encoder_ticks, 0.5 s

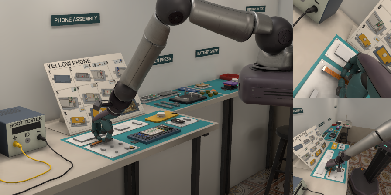R joints -35 75 -35 88 114 3 -55, 632 48 5, -1 0 -100, 89 -45 -1, 0, tips 17 35 106, 19 55 108, 6 44 67, -10 41 59, -22 41 54. Torso joints 826. Camera 58 1382 525, 28 -93 -24, -96 -29 0
1645,2904,1651,3045,3348,2083,1423,0,17,35,106,19,55,108,6,44,67,-10,41,59,-22,41,54,826

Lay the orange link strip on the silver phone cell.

1537,2927,1479,3212,3510,2273,1341,0,18,38,105,19,52,107,6,44,66,-10,41,59,-21,41,53,827
